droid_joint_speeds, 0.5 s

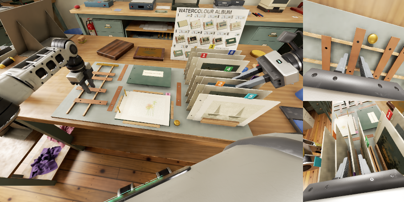R joints 68 118 -80 109 -37 67 -86, 280 -426 162, 33 63 -71, 88 -47 0, 30. L joints 74 11 -69 43 67 -90 -89, 597 137 29, 0 0 -100, 88 -47 0, 34. Torso joints 428. Base. Head -20 52. Camera 111 -26 434, 58 -21 -79, -34 -94 0

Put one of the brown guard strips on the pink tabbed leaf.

[0.00, 0.01, 0.00, 0.01, 0.00, -0.01, 0.01, 1.00, 0.01, -0.02, 0.00, -0.03, 0.00, -0.02, -0.01, 1.00, 0.000, 0.000, 0.000, 0.000, 0.00, 0.00]
